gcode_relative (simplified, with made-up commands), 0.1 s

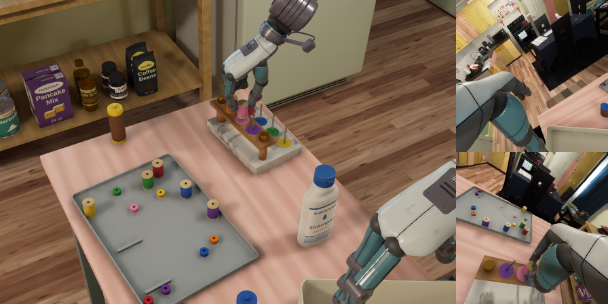R 489 -541 1019, 1 1 -100, 98 -18 0, 9, tips 22 38 153, 23 79 155, 9 56 78. L 687 157 1330, 0 0 -100, -100 0 0, 119, tips 22 14 152, 30 -130 154, 6 -130 154. Base. Camera 1052 411 1886, -35 -64 -68, -88 47 2

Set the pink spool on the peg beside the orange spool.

T1 G91 G1 X-0.1 Y-0.5 Z-3.7 A0.0 B0.0 C0.0 S0.0
